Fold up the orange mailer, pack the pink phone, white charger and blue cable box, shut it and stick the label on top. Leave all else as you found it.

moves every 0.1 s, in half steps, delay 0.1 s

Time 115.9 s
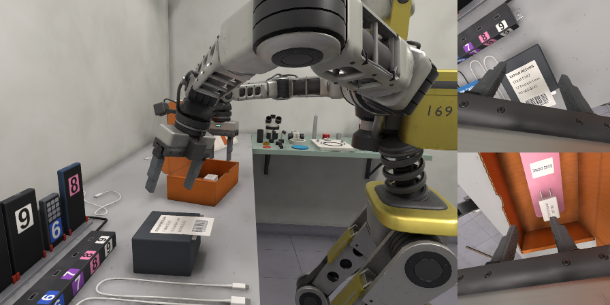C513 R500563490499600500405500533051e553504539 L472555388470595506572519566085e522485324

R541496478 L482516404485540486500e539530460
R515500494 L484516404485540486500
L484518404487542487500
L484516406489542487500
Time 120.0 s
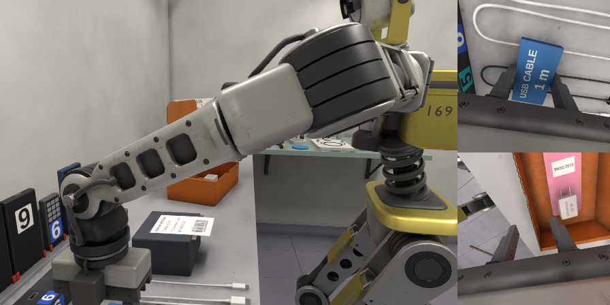C513 R505562487500600500405500533051e554504540 L464585333500600500599500487054e528499317

L500440500
L500458500
L500486500
hold
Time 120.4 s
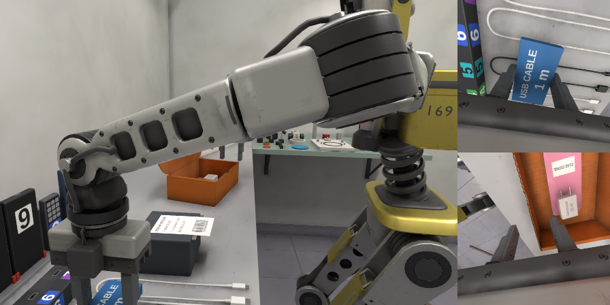C513 R505562487500600500405500533051e554504540 L465577333500600500599500487054e530497316

hold
R507484527 L503468526
R516468556 L506438553
R521460569e546474535 L510438578500502500500e495478506
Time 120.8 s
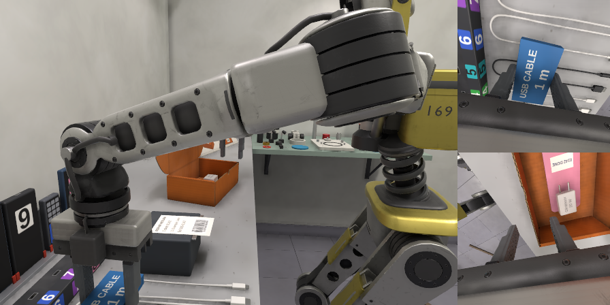C513 R507559493500600500405500533051e559502543 L465570339500600500599500487054e531496315

R519462564 L512458594500504500500e482478514
R517462564 L511470602500504500500e471482523
R515466562 L511476602500504500500e467482529
R510478537 L511484604500504500500
